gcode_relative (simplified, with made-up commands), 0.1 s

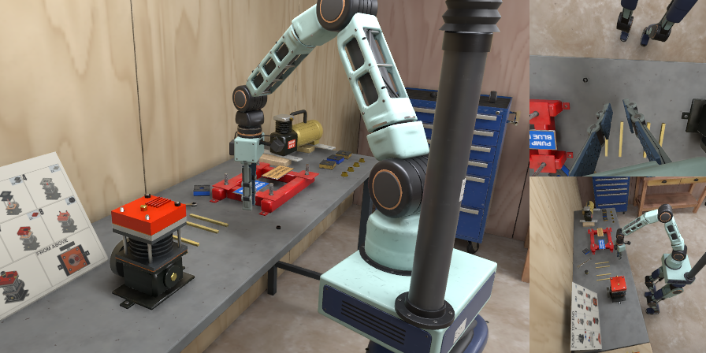R 504 -77 118, 1 0 -100, -50 87 0, 26. Base. Camera -294 757 605, 62 -70 -34, -74 -67 2

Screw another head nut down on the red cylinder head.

G91 G1 X-3.1 Y-19.6 Z-10.1 A-0.1 B0.0 C4.1 S29.2
